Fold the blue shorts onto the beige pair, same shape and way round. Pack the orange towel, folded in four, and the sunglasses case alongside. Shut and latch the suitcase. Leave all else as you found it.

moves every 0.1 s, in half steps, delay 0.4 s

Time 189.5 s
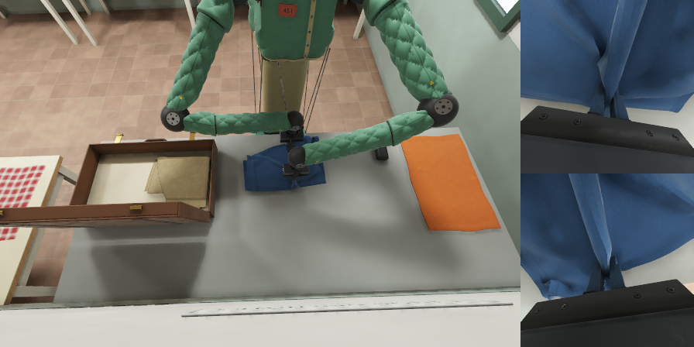C564 R535768421500600500400500496010e411695417 L537768375500600500600500505011e651663395

R499480502 L499478502
R501486503 L501484503
R501492503
hold
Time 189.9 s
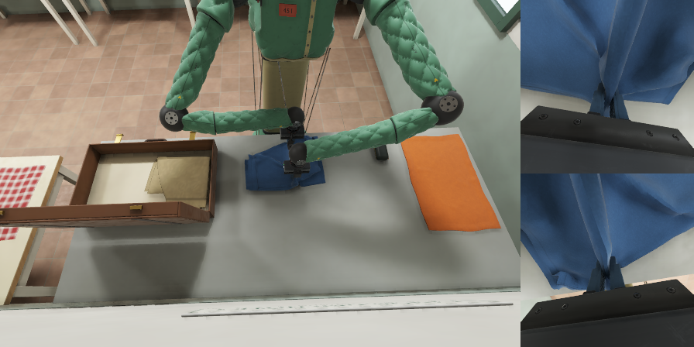C564 R535761421500600500400500496010e410693415 L537761375500600500600500505011e653660395

hold
hold
L500498500500500500529
hold
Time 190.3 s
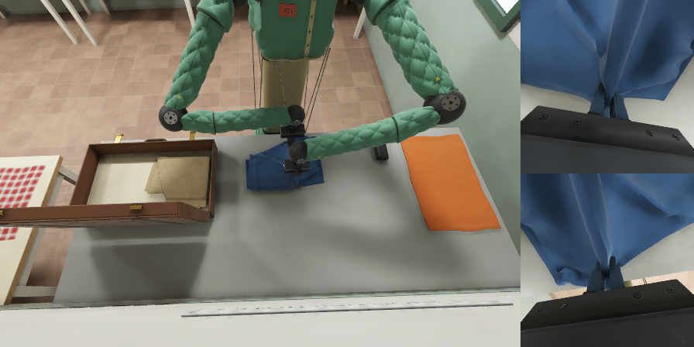C564 R535760421500600500400500496010e410692415 L537759376500600500600500505011e653659395

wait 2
L501498503500500500518
L501502503
L501508503
L501516503
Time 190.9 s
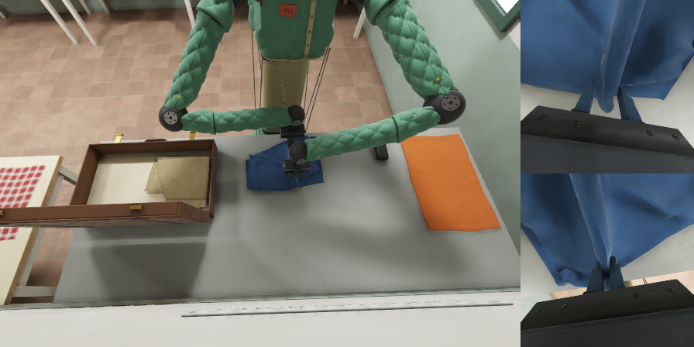C564 R535760421500600500400500496010e410692415 L537759375500600500600500505040e653659394

L501522503
L499524502
L499524502
L501520503
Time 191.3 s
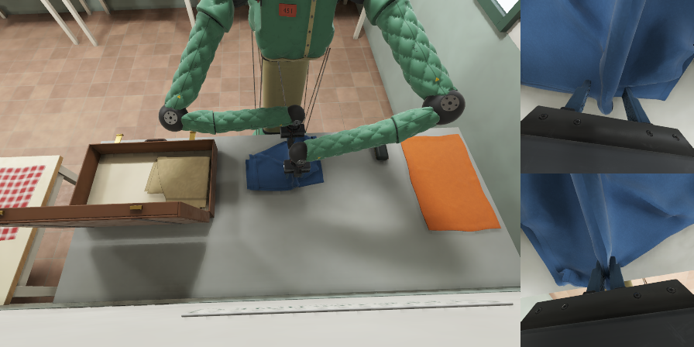C564 R535760421500600500400500496010e410692415 L537762375500600500600500505058e652660395

L501516503
L501510503
hold
hold
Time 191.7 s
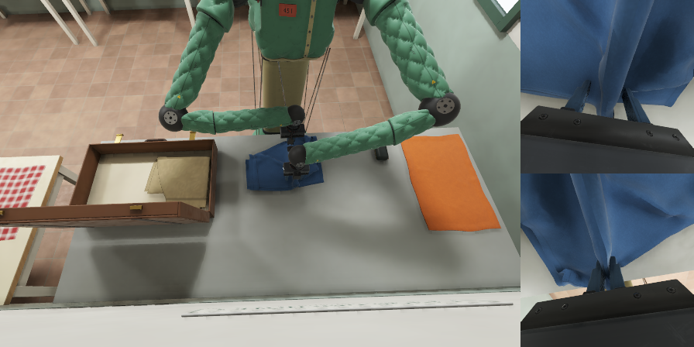C564 R535760421500600500400500496010e410692415 L537767375500600501600500505058e651664395

hold
hold
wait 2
L499498502
L499500502
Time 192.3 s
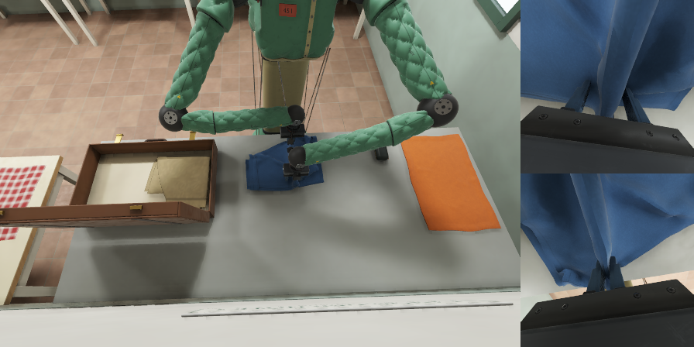C564 R535760421500600500400500496010e410692415 L537769375500600500600500505058e651665396

L501502503
L501502503500500500493
L501502503
hold
L502502501
L500502500498500499496
hold
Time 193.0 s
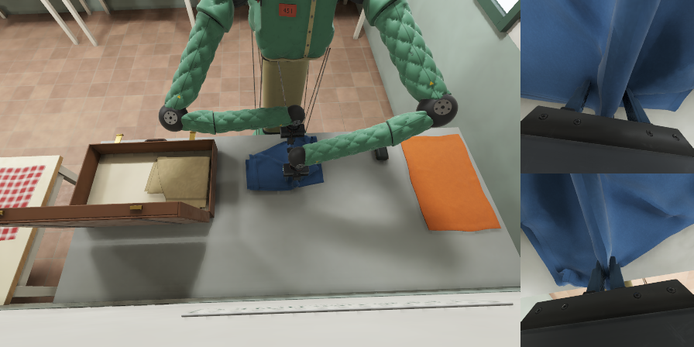C564 R535760421500600500400500496010e410692415 L537770376500600501600500505051e651665396

L501500503500500500500
hold
L501500503500500500495
hold
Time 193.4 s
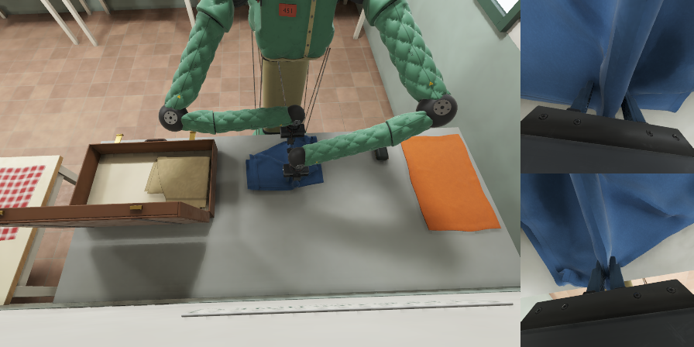C564 R535760421500600500400500496010e410692415 L537770375500600500600500504047e651665396

hold
L502502501
L502502501500500500494
L501500503
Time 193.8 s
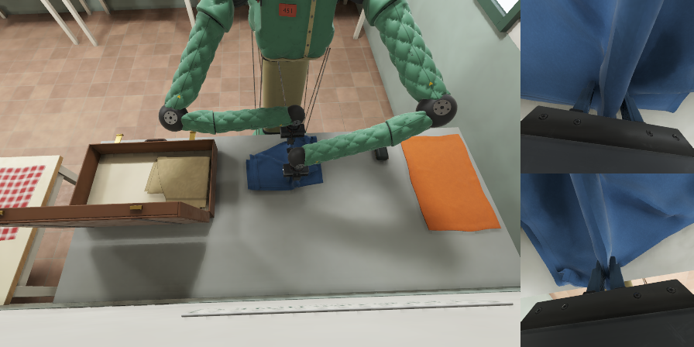C564 R535760421500600500400500496010e410692415 L537770375500600500600500504043e651665396

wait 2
L501502503500500500495
hold
L501500503
hold
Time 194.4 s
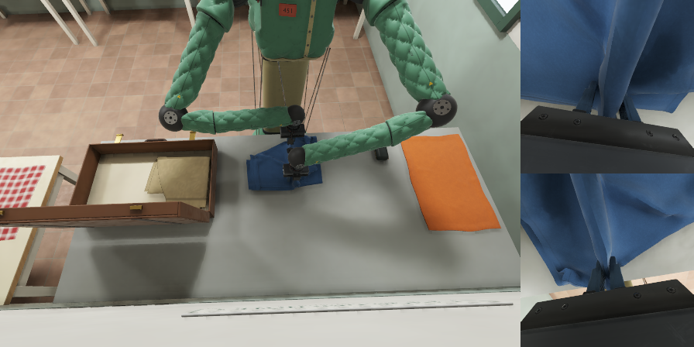C564 R535760421500600500400500496010e410692415 L537770375500600500600500504037e651665396

L502502501500500500494
hold
L501500503
hold
L501502503500498500495
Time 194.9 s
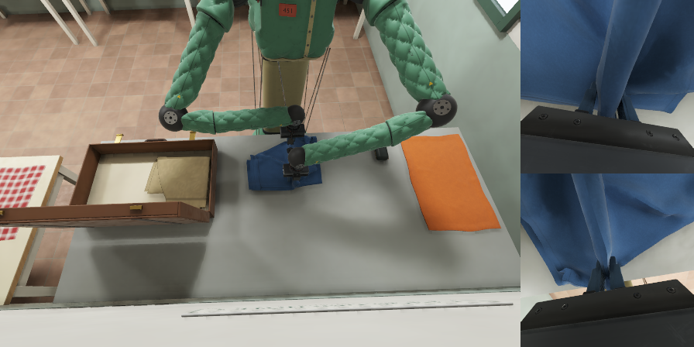C564 R535760421500600500400500496010e410692415 L537770375500600500600500504028e651665396

hold
L501500503500500500493
hold
L502502501500500500494
hold
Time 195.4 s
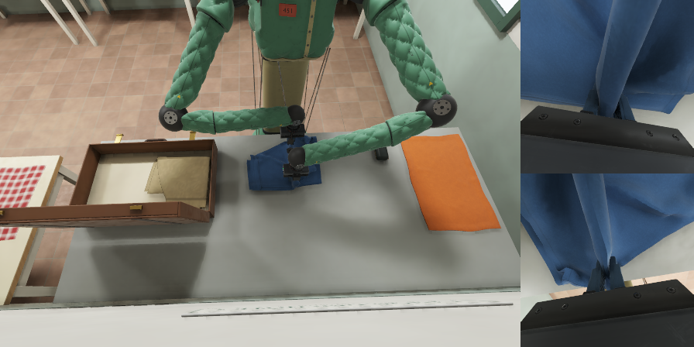C564 R535760421500600500400500496010e410692415 L537770375500600500600500505024e651665396

L501502503500500500492
L501502503500500500492
hold
L501502503
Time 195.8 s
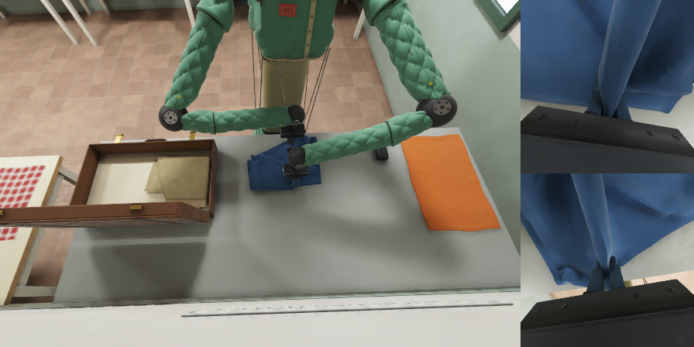C564 R535760421500600500400500496010e410692415 L537770375500600500600500505016e651665396

L501502503500500500494
L501502503
L501502503
hold
L501500503
hold
L501502503
hold
hold
R501498503500500500532
Re503492493
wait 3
